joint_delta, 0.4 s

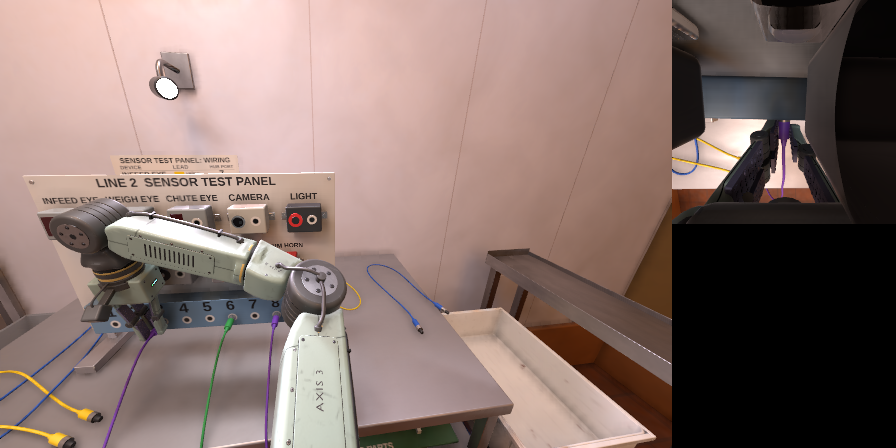R joints 26 107 -71 90 98 -106 83, 736 178 993, 17 -4 -99, -28 -96 -1, 13. Torso joints 582. Base. Head -22 19. Camera 243 -35 1354, 87 -36 -33, -38 -92 0

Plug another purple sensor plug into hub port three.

R498498498486498498490487 B499500500
